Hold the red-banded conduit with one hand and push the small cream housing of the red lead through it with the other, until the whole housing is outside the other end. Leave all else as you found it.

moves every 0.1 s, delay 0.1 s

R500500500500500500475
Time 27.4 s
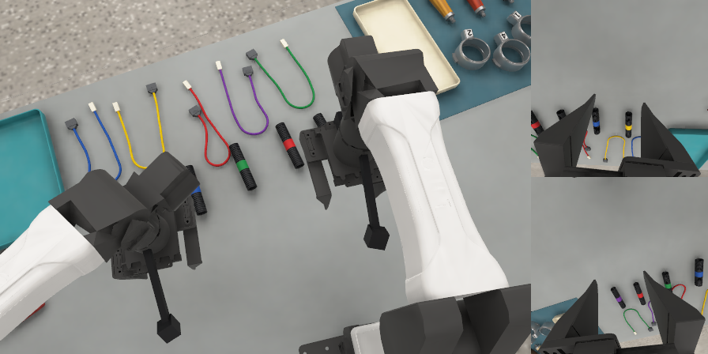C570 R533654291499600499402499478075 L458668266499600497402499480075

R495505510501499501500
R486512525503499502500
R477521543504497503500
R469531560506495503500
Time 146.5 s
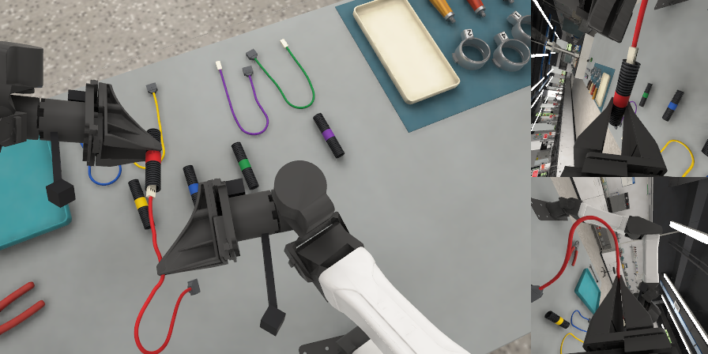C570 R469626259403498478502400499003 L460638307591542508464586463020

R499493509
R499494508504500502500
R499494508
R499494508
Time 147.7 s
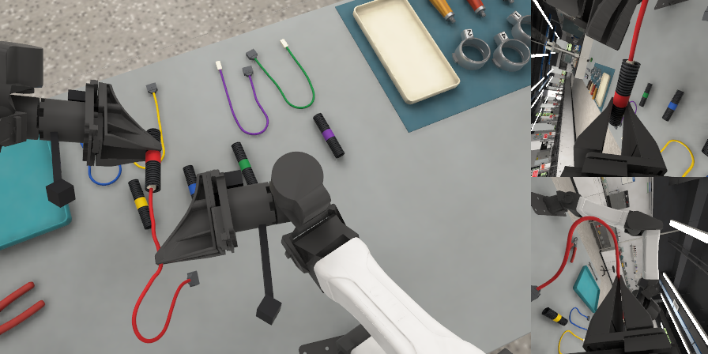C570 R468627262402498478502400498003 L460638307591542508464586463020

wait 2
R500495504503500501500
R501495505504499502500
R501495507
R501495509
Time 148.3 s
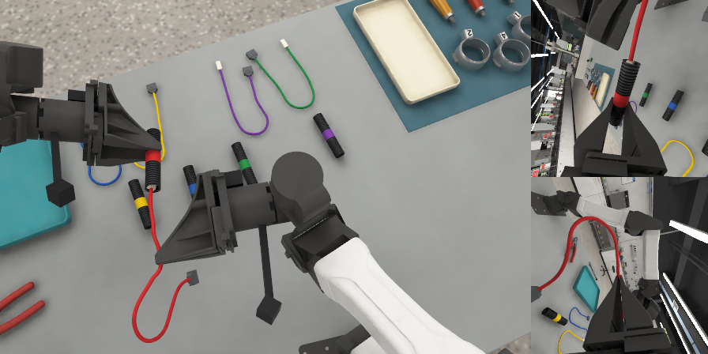C570 R468627262402498478502400498003 L460638307591542508464586463020

R500495510
R500494509
R500494508
R501495508
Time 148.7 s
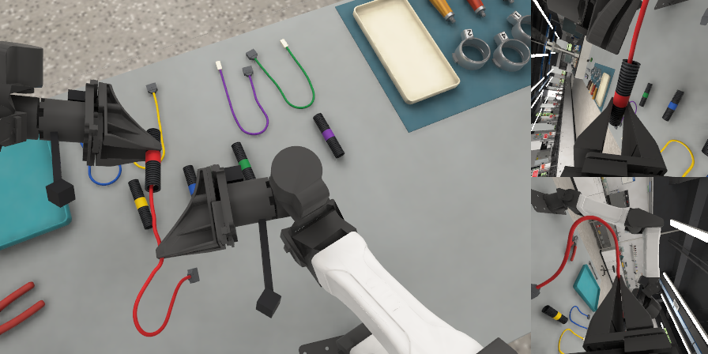C570 R468627264402498478502400498003 L460638307591542508464586463020

R501495508
R500495509503500502500
R500495509
R500495508503500501500
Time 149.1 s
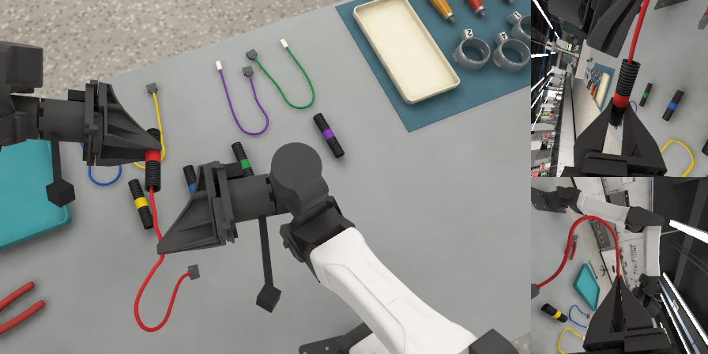C570 R468628266402498478502400498003 L459638307591542508464586463020

R500495508502500501500
hold
R500495506
hold
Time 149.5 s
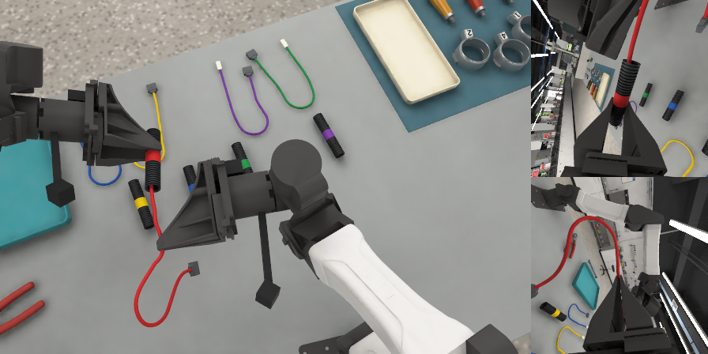C570 R468628267402498479502400497003 L459638307591542508464586463020

hold
R500495504502500501500
hold
hold
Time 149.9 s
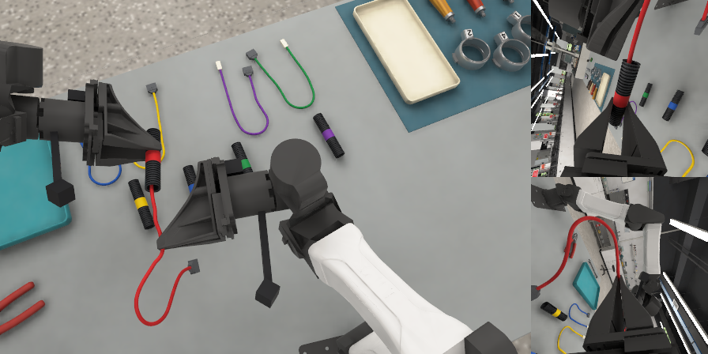C570 R468628267402498479502400498003 L459638307591542508464586463020

hold
R500494504503499501500
R500494505504499502500
R500495507
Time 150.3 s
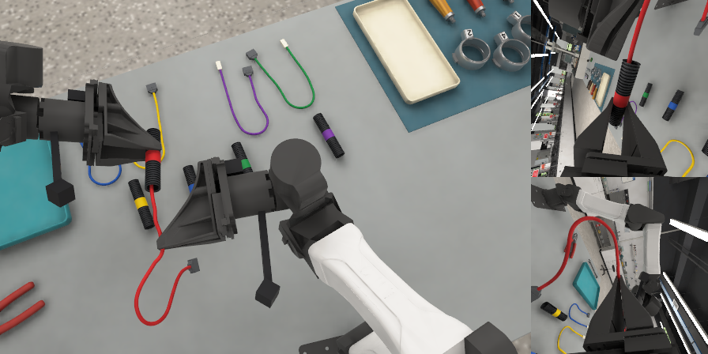C570 R468628267402498479502400498003 L459638307591542508464586463020

R499496509
R499497511
R499496512
R500496512
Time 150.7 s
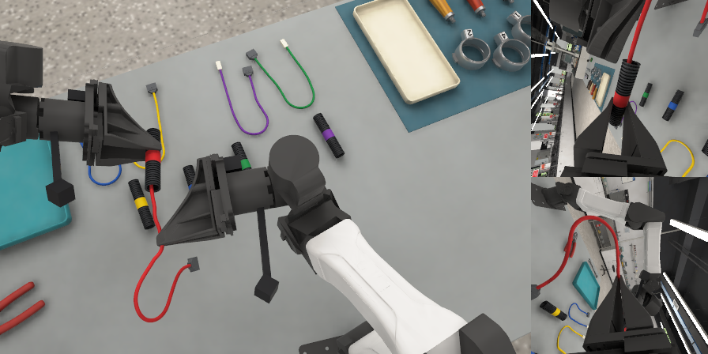C570 R467629268402498478502400498003 L459638307591542508464586463020

R500496512
R500496512503500501500
R500496510
R500496508502500501500
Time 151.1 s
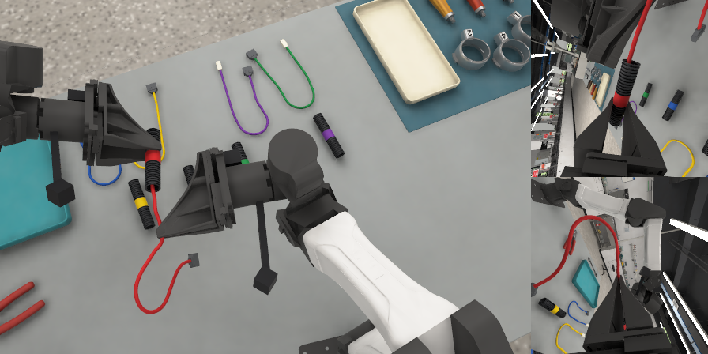C570 R467629271402498479502400497003 L459638307591542508464586463020

hold
R500497505
hold
hold
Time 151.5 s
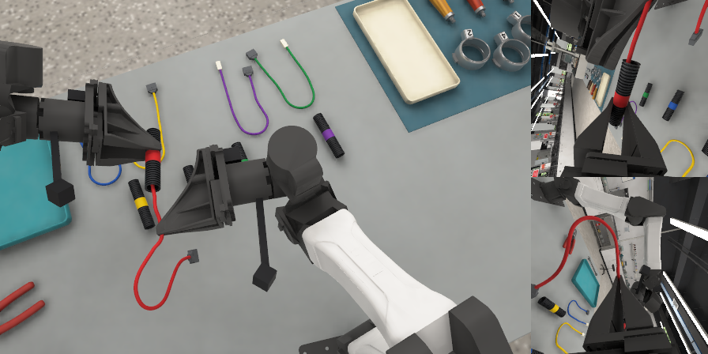C570 R467630271402498479502400498003 L459638307591542508464586463020

hold
hold
R500496506503499501500
R500496507
R499497509
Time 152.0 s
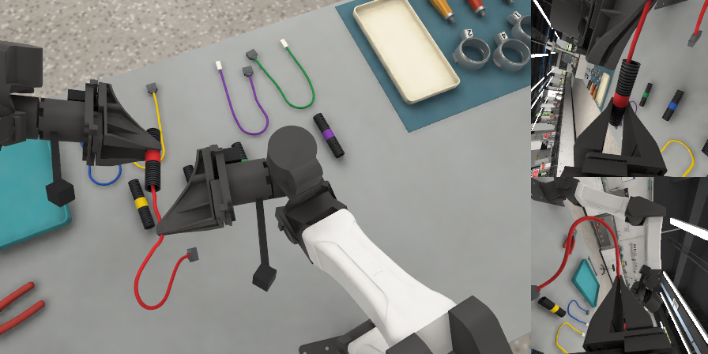C570 R467630272402498479502400498003 L459638307591542508464586463020

R499498511504499502500
R499499512
R500499513
R500498513
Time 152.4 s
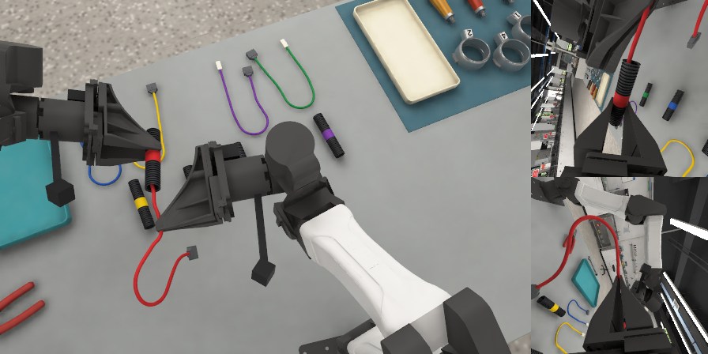C570 R466631273402499478502400498003 L459638307591542508464586463020

R500497512503500501500
R500497511
R500497510
R500498509
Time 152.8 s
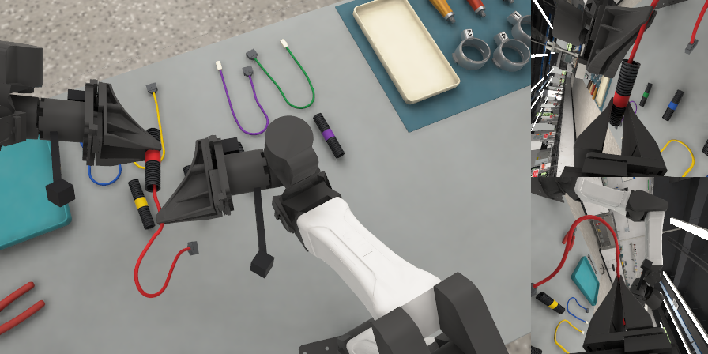C570 R466631276402498479502400497003 L459638307591542508464586463020

R500499508501500500500
hold
hold
hold
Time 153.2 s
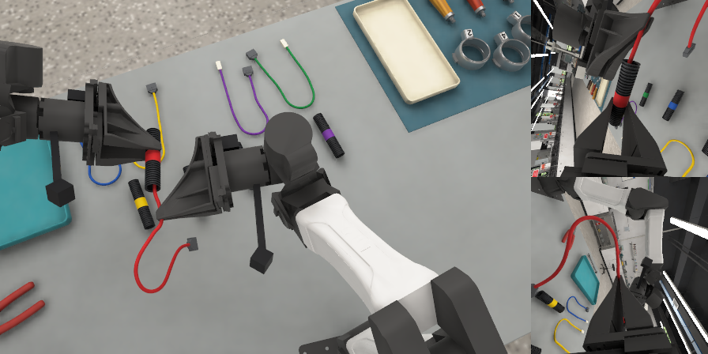C570 R466631277402499479502400497003 L459638307591542508464586463020

hold
hold
hold
hold
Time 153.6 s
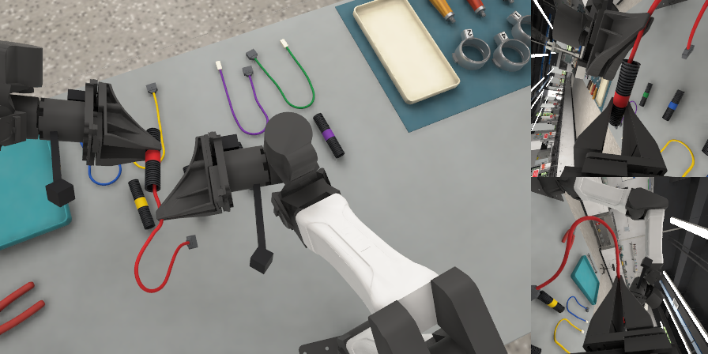C570 R466631277402499479502400497003 L459638307591542508464586463020

hold
R500497505502499501500
R500497507503499501500
R499498509
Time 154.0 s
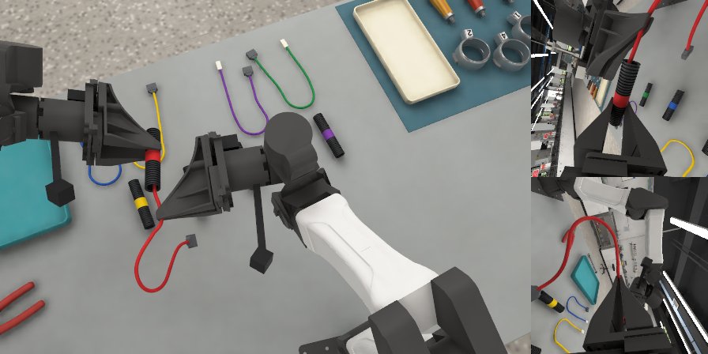C570 R466631277402499479502400497003 L459638307591542508464586463020

R499498511
R498498511
R498498511
R498498511
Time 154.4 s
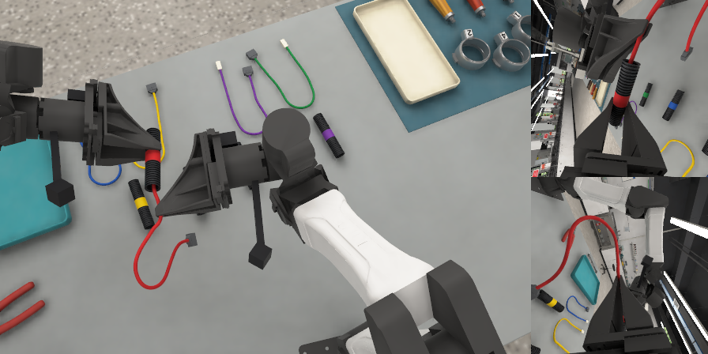C570 R465632278402499479502400498003 L459638307591542508464586463020

R499498512
R499499512
R500499513
R500499512
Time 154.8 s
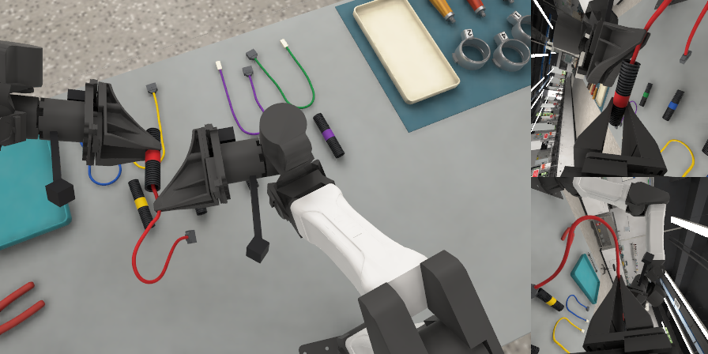C570 R464632281402499479502400498003 L459638307591542508464586463020

R499499511
R500499509503500501500
hold
hold
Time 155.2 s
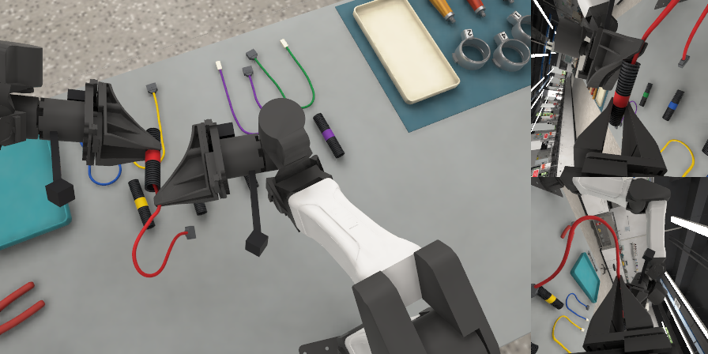C570 R464633282402499478502400498003 L459638307591542508464586463020

hold
hold
hold
hold
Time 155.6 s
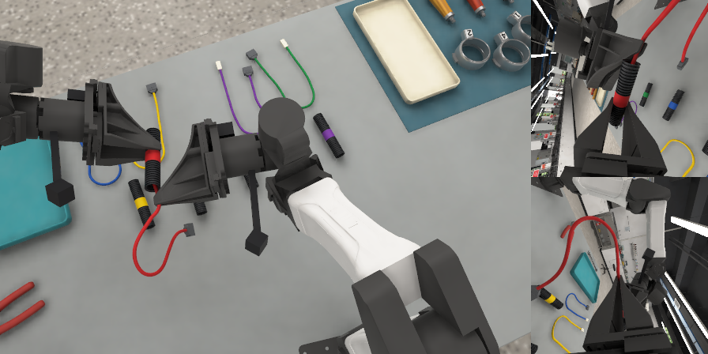C570 R464633282402499478502400498003 L459638307591542508464586463020

hold
hold
hold
R501498506502500501510
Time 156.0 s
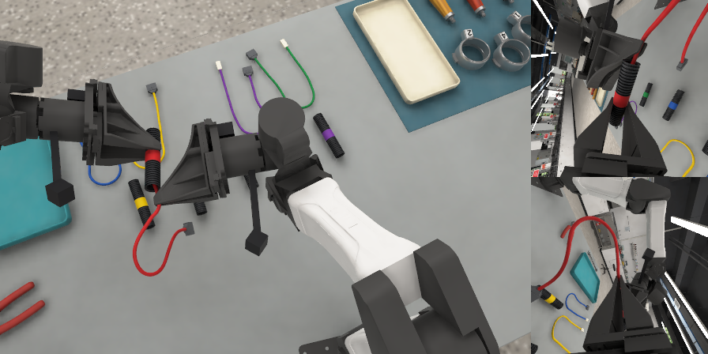C570 R464633282402499478502400498003 L459638307591542508464586463020

R501498506502500501506
hold
hold
R501497506502500501505
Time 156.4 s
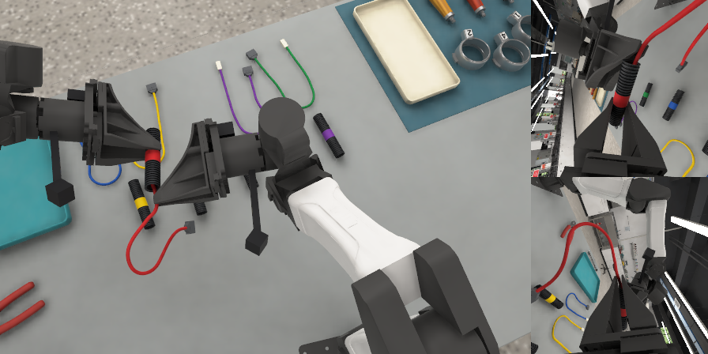C570 R464633282402499479501400498008 L459638307591542508464586463020

hold
hold
hold
R500498505503500501506
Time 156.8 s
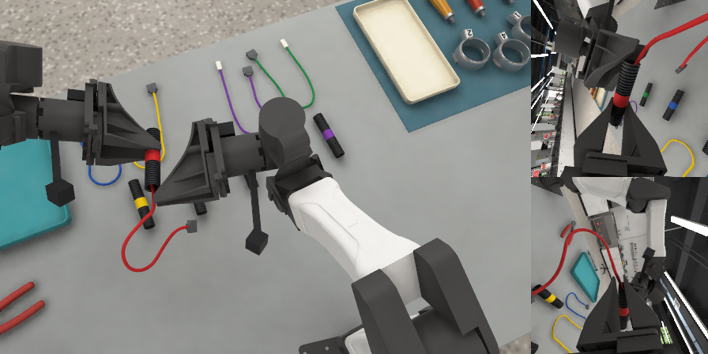C570 R464633283402499479502400498013 L459638307591542508464586463020

R500499505
R500501505502500501511
R500504505
R500505505
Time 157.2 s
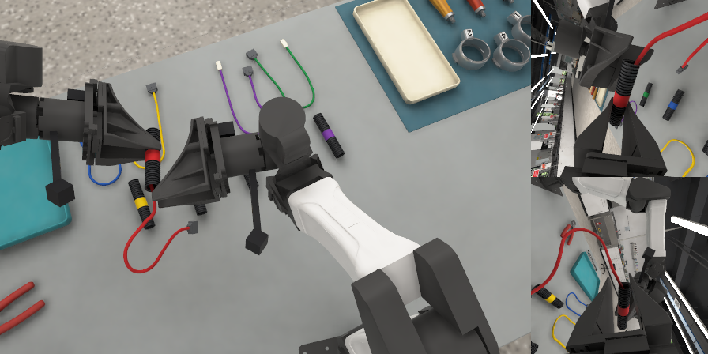C570 R464633283402499479502400498030 L459638307591542508464586463020

hold
hold
hold
hold
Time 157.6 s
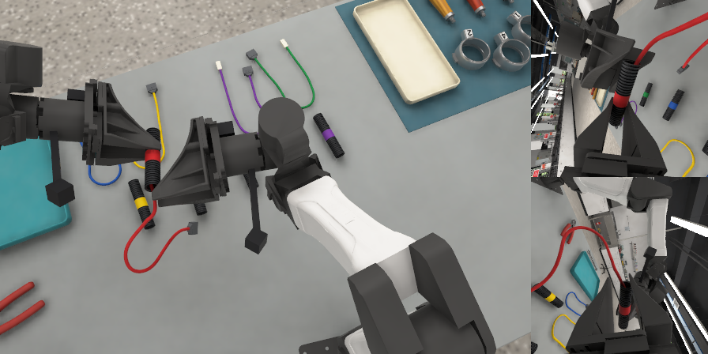C570 R464634283402499479502400497030 L459638307591542508464586463020

R507499501502501499500
R514496499503502497500 L498502502499500499500
R523493499505504495500 L498499501500498500500
R531489498507506494500 L498495499502495500500
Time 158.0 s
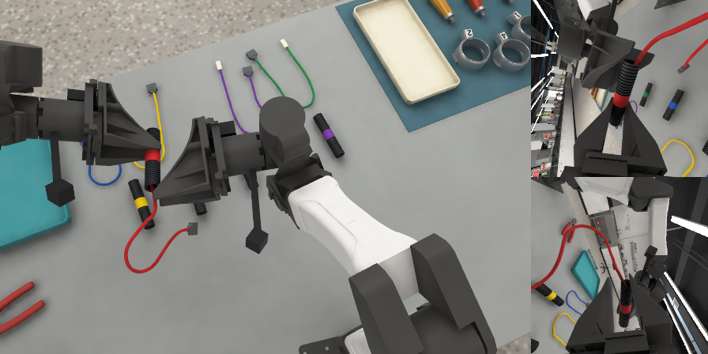C570 R465634284402500480501400497030 L459638307591541508464586463020

R532488495509509491500 L500495498502493500500
R528491493509511487500 L502495496502491501500
R521496488509512483500 L503490497503489501500
R515502484508514479500 L503484500506488500500
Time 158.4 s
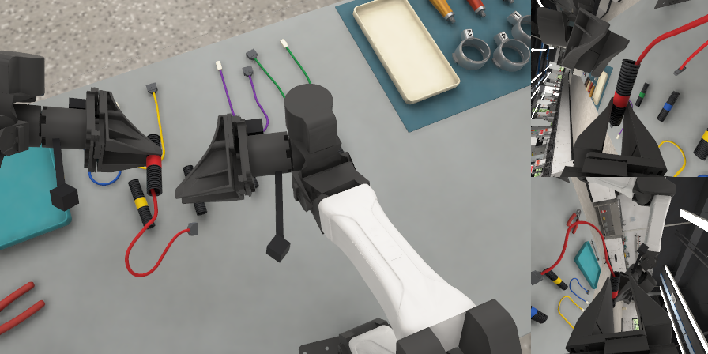C570 R473630283401507489494401488030 L459641305590542510465584459020

R512506483508516477500 L504483502506487500500
R511509484508517475500 L504485502505487499500
R510509486508519474500 L505488503504487499500
R509507486509519474500 L504490503504487499500
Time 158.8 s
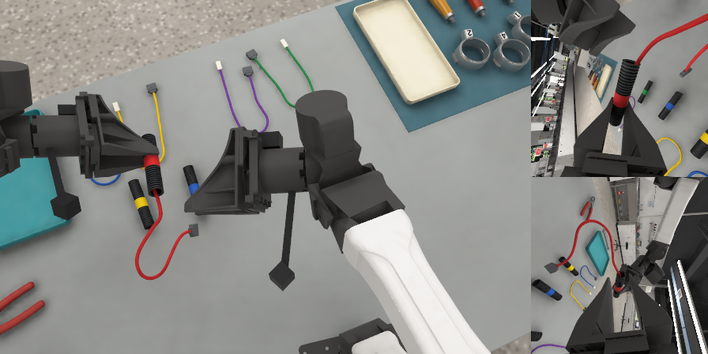C570 R476629278403526504474405482030 L459639304588542521470585457020

R508505488508520474500 L504491503504487500500
R509504490508522475500 L504489503504487500500
R508504493508523475500 L505488502504487500500
R509505496508523475500 L505488501504487499500
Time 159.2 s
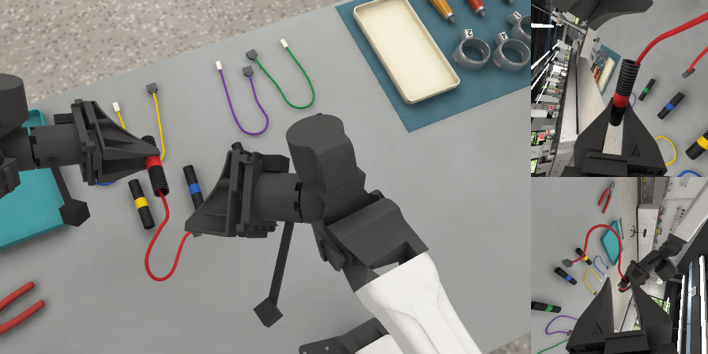C570 R476629273412543520454414479030 L460640304586542530474585454020

R509505499508524475500 L504489501504487499500
R510505503509525475500 L503490502504486499500
R509508506509526475500 L503490503503486499500
R508510508510526474500 L502490503503486499500
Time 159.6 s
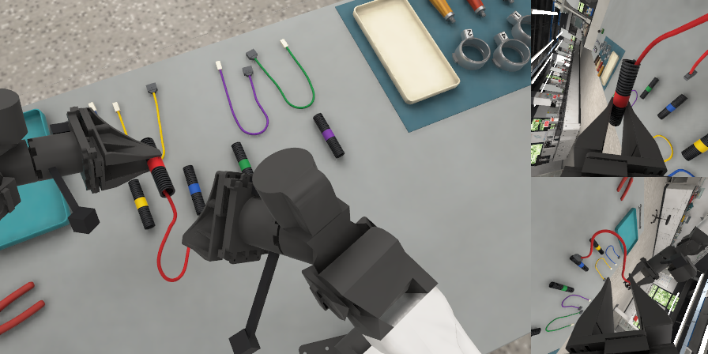C570 R476629270424555534437425480030 L460640304583542537478585452020

R508509510510527474500 L502489502503486499500
R507509512511527474500 L502489501504487499500
R507508512512527475500 L501489501504487499500
R509505511513527475500 L501490501504489499500
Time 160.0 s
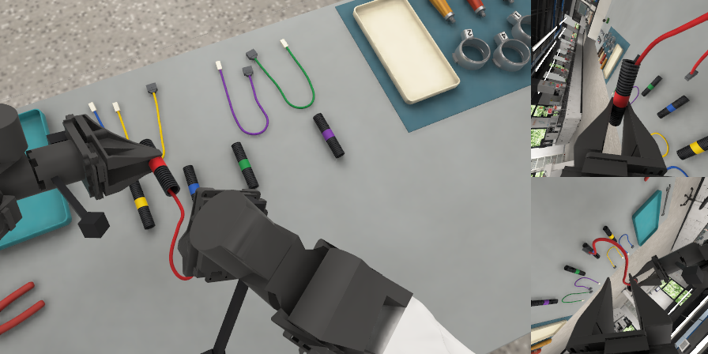C570 R474632269446567551418444486030 L461640303578543546483585450020

R509503510514527476500 L501491500503492499500
R509501509515526477500 L501492499502495499500
R509500508514524479500
R511499508513521482500 L502493498
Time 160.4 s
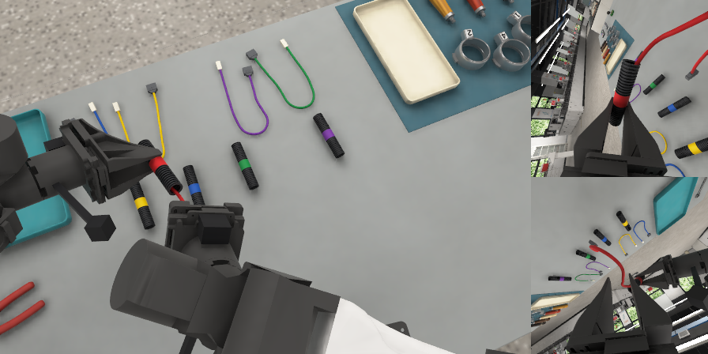C570 R472634269470569565407463496030 L461639304575543551486585449020

R510497507
R509495506508511493500
hold
R505494503504504499500
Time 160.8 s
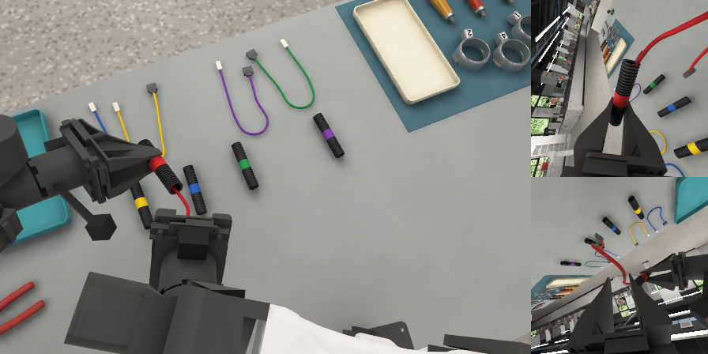C570 R474634270484567572404473505030 L461640304575543551486585449020

hold
R500494502
hold
hold
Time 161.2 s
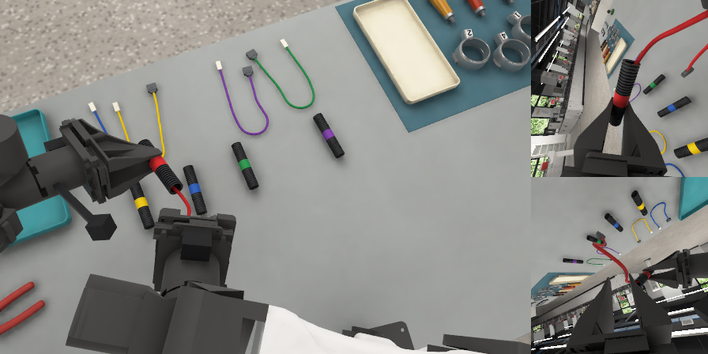C570 R474634270486567573404473506030 L461640304575543551486585449020

hold
hold
hold
L502492497
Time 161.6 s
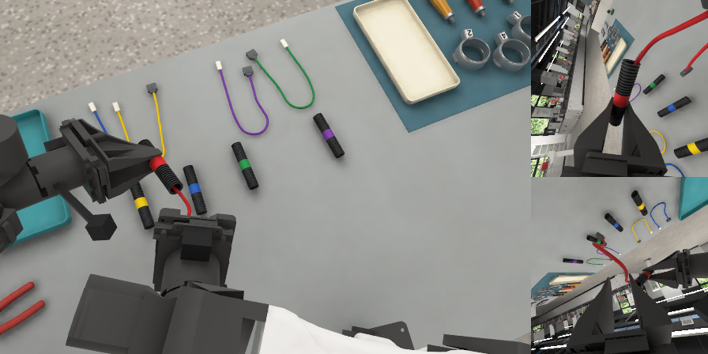C570 R474634270486567573404473506030 L461640304575543551486585449020

hold
R497493504502502501500
R494493509502503501500
R492493513502504500500
R491495517501506499500
R493497519501506498500
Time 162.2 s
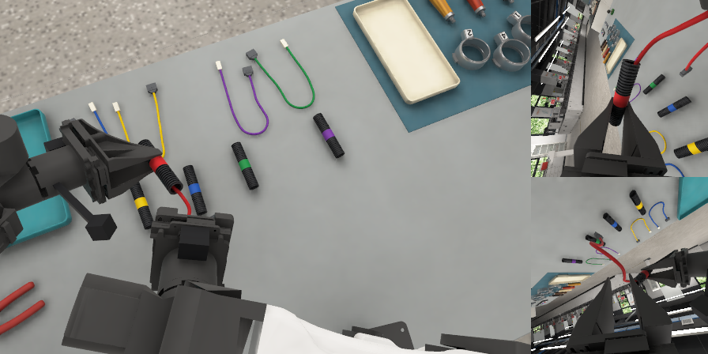C570 R473633271486566573404473506030 L461640304575543551486585449020

R496499519501507498500
R499501517501506498500
R501502513501505498500
R501501511501504498500
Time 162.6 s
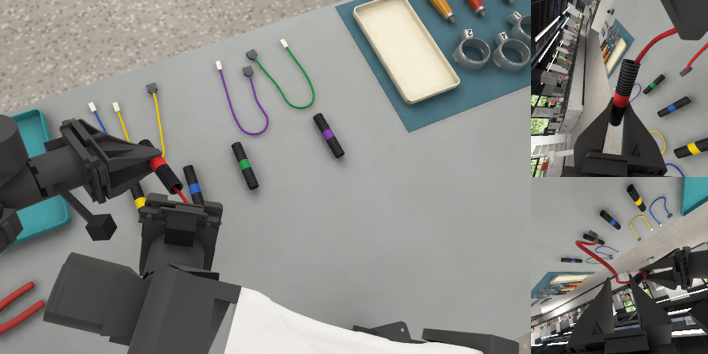C570 R471634275490567574404474511030 L461640304575543551486585449020

hold
R500498507501503499500
hold
R501496505501502500470
